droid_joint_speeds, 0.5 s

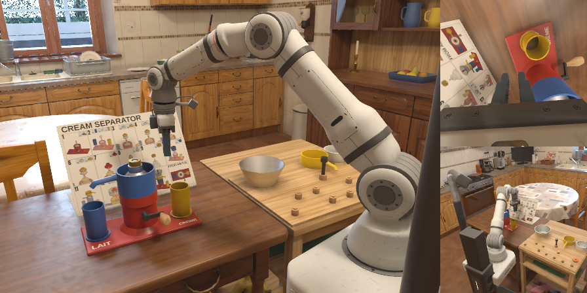R joints -15 39 75 1 65 130, 672 172 202, 0 2 -100, -91 42 1, 15. Torso joints 486. Base. Camera -256 676 582, 75 -57 -33, -61 -79 -3

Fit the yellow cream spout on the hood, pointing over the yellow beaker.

[0.36, -0.08, 0.24, -0.01, -0.15, -0.69, 0.83, 0.000, 0.000, 0.000, 0.000]
